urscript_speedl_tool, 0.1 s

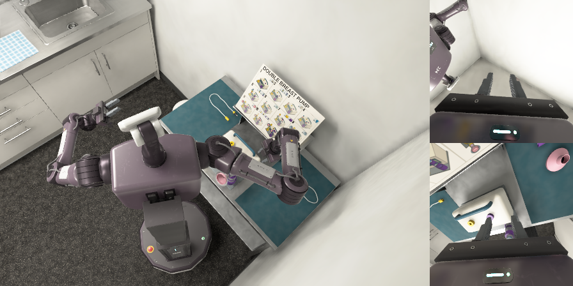R 341 1347 591, -21 97 10, 35 17 -92, 43. L -379 1177 759, 80 -58 17, -21 0 98, 37. Base. Camera 1553, 6 90 44, 100 -7 0

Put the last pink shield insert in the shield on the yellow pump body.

speedl(in_tool([0.143, 0.188, 0.017, -0.20, 0.14, 1.05]), a=5) # right
rq_move(156) # right
speedl(in_tool([0.000, 0.000, 0.000, 0.00, 0.00, 0.00]), a=5) # left
rq_move(170) # left
set_base([0.000, 0.000, 0.00])
